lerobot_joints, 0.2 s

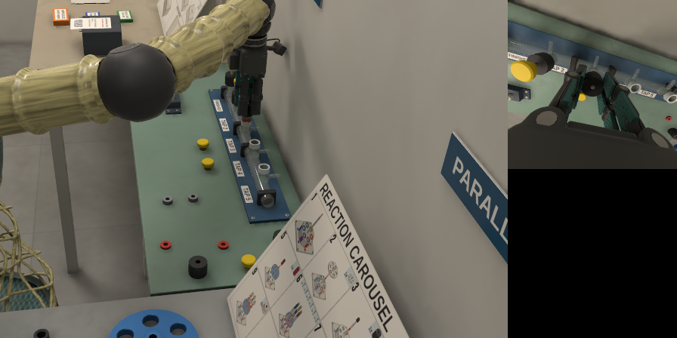R joints 113 21 75 93 -69 -82 60, 743 59 121, 0 1 -100, 14 -99 -1, 30. Torso joints 470. Camera 616 -1268 881, 9 81 -58, 100 -7 7
{"j1.pos": 112.5, "j2.pos": 20.7, "j3.pos": 75.0, "j4.pos": 93.0, "j5.pos": -68.9, "j6.pos": -82.5, "j7.pos": 60.3, "grip.pos": 27, "t1.pos": 470.4}

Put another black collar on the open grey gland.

{"j1.pos": 112.3, "j2.pos": 20.7, "j3.pos": 74.6, "j4.pos": 93.2, "j5.pos": -69.1, "j6.pos": -82.0, "j7.pos": 60.3, "grip.pos": 23, "t1.pos": 470.4}
